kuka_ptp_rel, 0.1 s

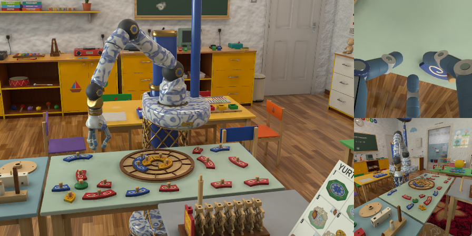R joints 64 44 7 103 -10 34 50, 280 -398 814, 0 1 -100, -18 -98 -1, 32, tips 0 -24 147, 21 12 147, -21 12 146. Torso joints 531. Base. Camera 1965 -417 1480, -93 21 -31, 22 98 1

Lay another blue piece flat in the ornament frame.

PTP_REL {A1 1.73, A2 2.04, A3 -0.07, A4 -3.99, A5 0.63, A6 1.78, A7 -0.05}
GRIP(31.4)
